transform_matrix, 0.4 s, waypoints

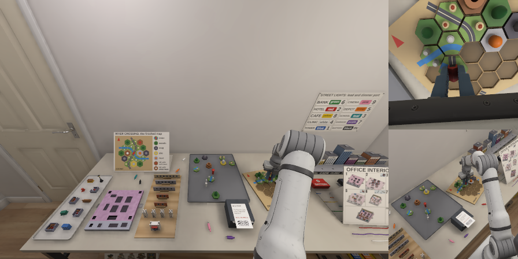R 588 -334 83, 0 0 -100, -28 -96 0, 15. Base. Camera 14 150 770, 87 0 -50, 0 -100 0
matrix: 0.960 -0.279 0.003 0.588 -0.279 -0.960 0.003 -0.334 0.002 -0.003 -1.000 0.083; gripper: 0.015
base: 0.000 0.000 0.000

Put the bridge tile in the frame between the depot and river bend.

matrix: 0.955 -0.296 0.002 0.588 -0.296 -0.955 0.003 -0.375 0.002 -0.003 -1.000 0.079; gripper: 0.000
